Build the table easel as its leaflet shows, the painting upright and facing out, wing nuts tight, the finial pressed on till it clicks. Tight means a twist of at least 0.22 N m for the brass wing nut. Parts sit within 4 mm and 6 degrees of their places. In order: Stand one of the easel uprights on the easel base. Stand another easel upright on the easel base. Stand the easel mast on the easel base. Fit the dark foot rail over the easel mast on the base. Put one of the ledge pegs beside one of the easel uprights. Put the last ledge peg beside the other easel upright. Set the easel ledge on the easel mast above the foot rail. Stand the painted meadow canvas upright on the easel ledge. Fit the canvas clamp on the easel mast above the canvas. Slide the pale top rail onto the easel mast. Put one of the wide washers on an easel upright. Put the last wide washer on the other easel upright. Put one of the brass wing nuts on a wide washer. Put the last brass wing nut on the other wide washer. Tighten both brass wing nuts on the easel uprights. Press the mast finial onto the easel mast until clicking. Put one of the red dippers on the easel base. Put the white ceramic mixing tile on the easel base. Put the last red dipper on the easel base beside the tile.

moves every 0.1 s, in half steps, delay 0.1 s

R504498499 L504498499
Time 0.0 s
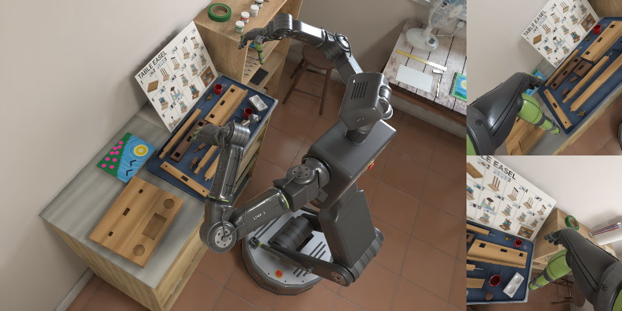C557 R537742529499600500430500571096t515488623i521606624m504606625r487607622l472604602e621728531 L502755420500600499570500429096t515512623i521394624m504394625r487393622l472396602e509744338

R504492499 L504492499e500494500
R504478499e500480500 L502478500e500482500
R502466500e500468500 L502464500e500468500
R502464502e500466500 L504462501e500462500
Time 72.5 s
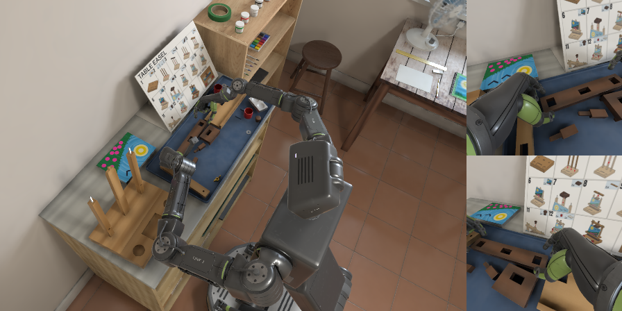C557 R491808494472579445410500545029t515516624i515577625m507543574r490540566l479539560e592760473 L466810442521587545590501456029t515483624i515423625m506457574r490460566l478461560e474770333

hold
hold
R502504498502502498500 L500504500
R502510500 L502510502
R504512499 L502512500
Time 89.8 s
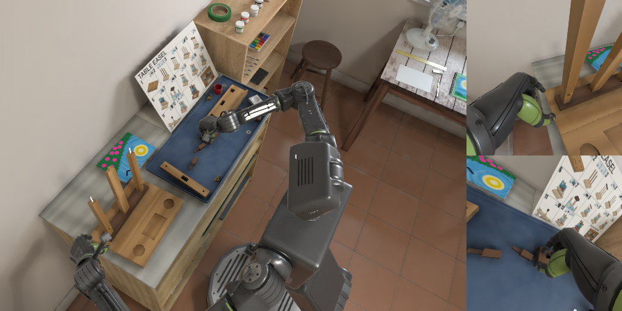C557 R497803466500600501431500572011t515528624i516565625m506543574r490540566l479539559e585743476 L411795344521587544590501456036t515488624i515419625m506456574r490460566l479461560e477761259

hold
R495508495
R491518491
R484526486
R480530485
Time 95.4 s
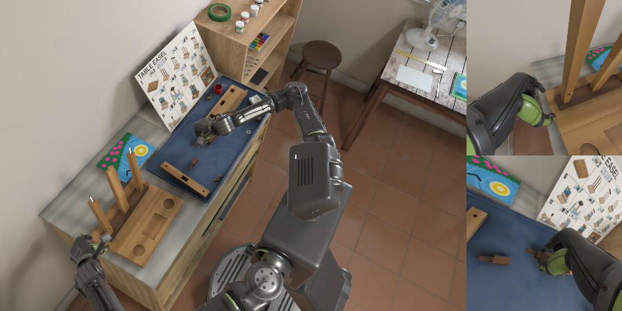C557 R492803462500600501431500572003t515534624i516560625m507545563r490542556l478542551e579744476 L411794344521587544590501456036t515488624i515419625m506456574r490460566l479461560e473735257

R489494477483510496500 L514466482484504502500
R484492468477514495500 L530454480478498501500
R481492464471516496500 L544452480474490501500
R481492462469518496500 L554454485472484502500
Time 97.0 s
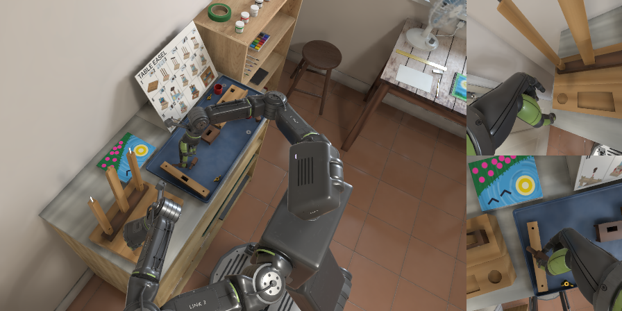C557 R474798426493566425475572565003t516534624i516560625m507545563r490543556l478542551e558751467 L451779347507600494598494518036t515488624i515419625m506456574r490460566l479461560e464716282

R480494456469518496500 L500558559505486507500e480520581
R482494456469518496500 L491554552509492507500e486530558
R482494456469518496500 L487544540511496505500e490530534
R482496454469518494500 L489530526509498505500e495520521
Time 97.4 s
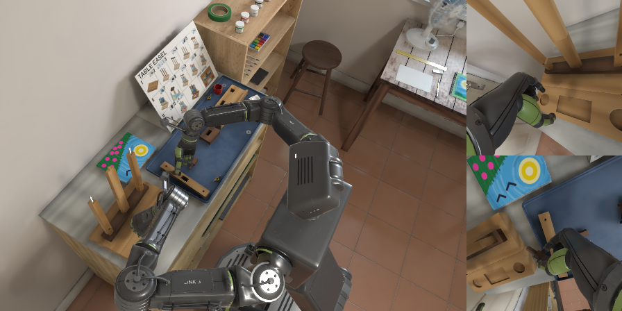C557 R469796416484547413487586549003t516534624i516560625m507545563r490543556l478542551e555756465 L450792359502600498596498527036t515488624i515419625m506456574r490460566l479461560e460721296

R482496454469518494500 L492520515506500503500e498512512
R482494456469520496500t500513496 L497508508
R482494454469518496500
R482494454469518496500
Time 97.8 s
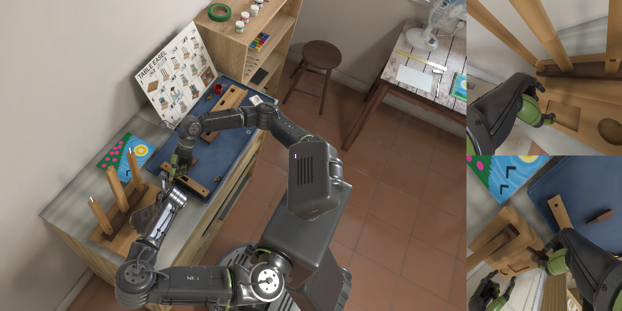C557 R464795406472526408496596528003t516534624i516560625m507545563r490543556l478542551e553762461 L448796363501600502596499527036t515488624i515419625m506456574r490460566l479461560e460723298

R480494454469520496500
R480496458471518496500e492522485
R479496466473516495500
R474496485484510498500
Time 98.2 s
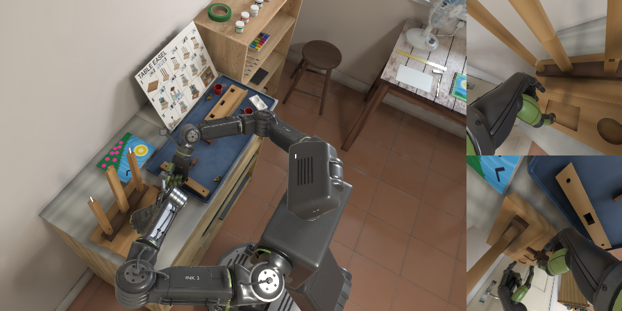C557 R459793396460506409503600506003t515534624i516560625m507545563r490543556l478542551e552767458 L448796363500600502596499527036t515488624i515419625m506456574r490460566l479461560e460723297

R472498500492504499500
R475498507
R483498508
R492496503
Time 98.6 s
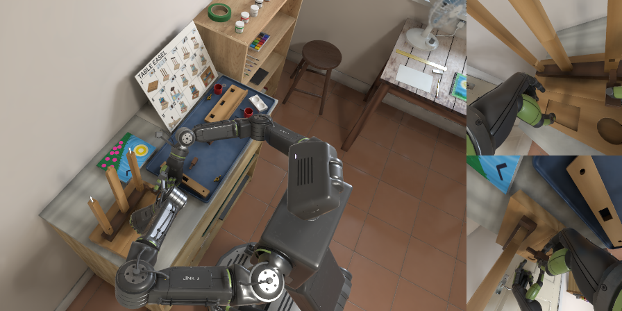C557 R453793396457501410504600499003t515534624i516560625m507545563r490543556l478542551e548768455 L448796363501600502596499527036t515488624i515419625m506456574r490460566l479461560e460723297

hold
R502498500
hold
hold
hold
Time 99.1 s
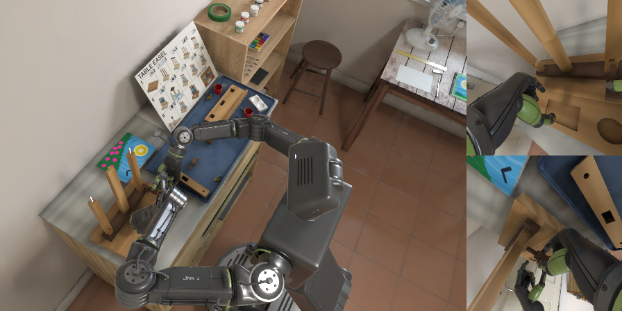C557 R452793396457501410504600499003t515534624i516560625m507545563r490543556l478542551e547768454 L448796363501600502596499527036t515488624i515419625m506456574r490460566l479461560e460723297

hold
hold
hold
L500498498
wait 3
R498496502504500501500
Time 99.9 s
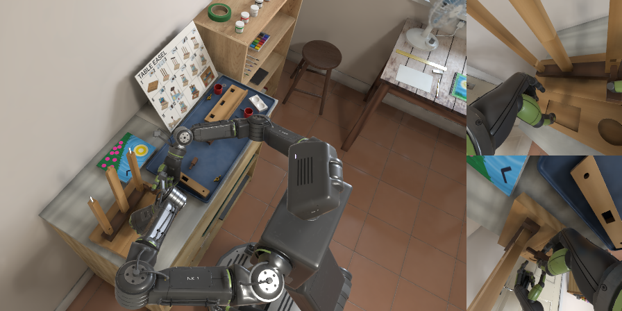C557 R452793396457501410504600499003t515534624i516560625m507545563r490543556l478542551e547768454 L448796362501600502596499527036t515488624i515419625m506456574r490460566l479461560e460723297

R494494503506500503500
R496494501504500503500
hold
hold
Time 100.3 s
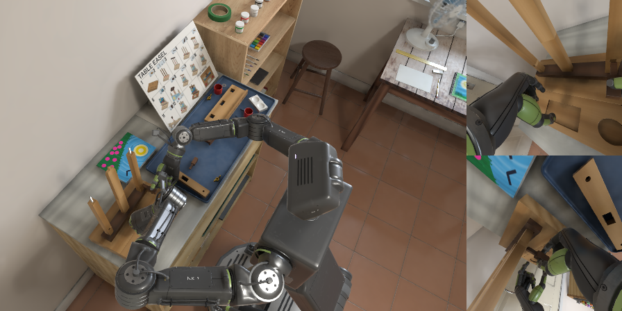C557 R451793397457503410502600503003t515534624i516560625m507545563r490543556l478542551e547767454 L448796362501600502596499527036t515488624i515419625m506456574r490460566l479461560e460723297

R502498500
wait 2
R500498500
R498498500498502502500
R498498500
R500500500500500500500
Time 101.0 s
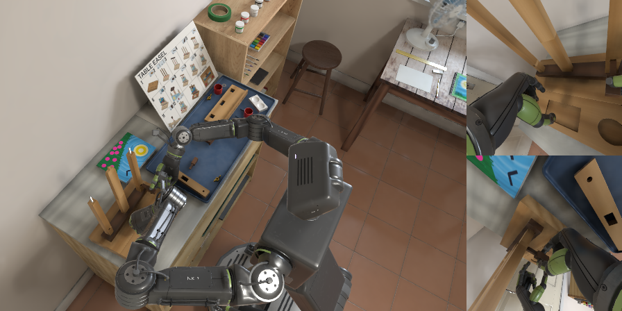C557 R450793397456502410501600502003t515534624i516560625m507545563r490543556l478542551e547767454 L448796362501600502596499527036t515488624i515419625m506456574r490460566l479461560e460723297

R498498500
R496498503
R495498505
R495498505
